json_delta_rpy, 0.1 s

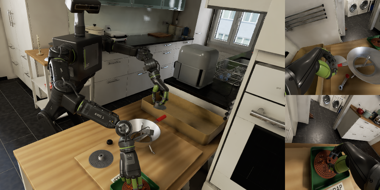R 638 -521 876, 16 5 -99, 51 -86 4, 19, tips 14 30 124, 24 64 125, 6 65 125, -11 43 56, -22 42 51. L 588 -88 1016, -3 -38 -93, -99 15 -3, 20, tips 15 -29 124, 23 -64 125, 5 -64 125, -10 -43 56, -22 -42 51. Base. Camera 766 -1016 1527, -25 86 -45, 94 33 10

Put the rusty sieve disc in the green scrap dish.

{"right": {"position": {"x": -9.3, "y": 4.6, "z": 12.8}, "rotation": {"roll": -0.1, "pitch": -0.1, "yaw": 0.5}, "grip": 0.48, "thumb": {"thumb_x": 0.1, "thumb_y": -7.4, "thumb_z": -0.2}, "index": {"index_x": -0.1, "index_y": 5.4, "index_z": -0.2}, "middle": {"middle_x": 0.0, "middle_y": 7.1, "middle_z": -0.2}, "ring": {"ring_x": 1.0, "ring_y": -2.0, "ring_z": 1.0}, "little": {"little_x": 0.4, "little_y": -1.6, "little_z": 4.4}}, "left": {"position": {"x": -0.3, "y": 0.4, "z": 0.3}, "grip": 0.05}}
